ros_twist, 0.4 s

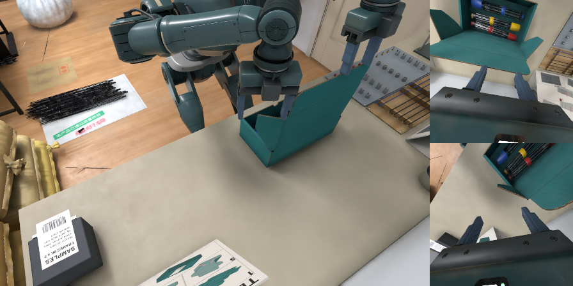R 526 -167 257, 0 0 -100, 51 86 0, 84. L 550 69 313, 12 0 -99, 0 100 0, 60. Base. Camera 819 -449 666, -53 29 -80, 50 87 -1

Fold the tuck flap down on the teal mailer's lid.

right_twist: {linear: {x: 0.000, y: 0.000, z: 0.000}, angular: {x: 0.00, y: 0.00, z: 0.00}}
right_gripper: {position: 0.084}
left_twist: {linear: {x: -0.060, y: -0.001, z: -0.028}, angular: {x: 0.00, y: -0.01, z: 0.00}}
left_gripper: {position: 0.060}
cmd_vel: {linear: {x: 0.000, y: 0.000}, angular: {z: 0.000}}
